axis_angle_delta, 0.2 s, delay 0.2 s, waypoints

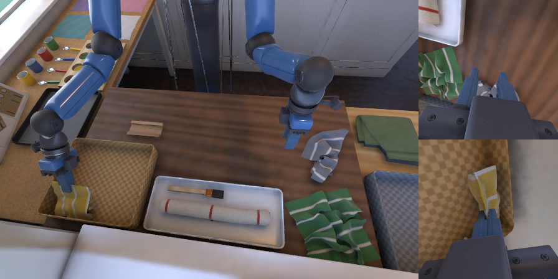R 734 -322 910, 60 1 -80, 80 -1 60, 4. L 529 366 981, 20 1 -98, -98 -1 -20, 33. Base. Camera 855 200 1540, -47 -12 -87, -13 99 -6

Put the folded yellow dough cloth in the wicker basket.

right position: -0.9 0.0 -0.7; rotation: 0.05 -1.00 -0.02 0.7; gripper: 0.4
left position: -0.1 0.0 0.0; rotation: -0.82 0.54 0.20 0.8
base: 0.0 0.0 0.0
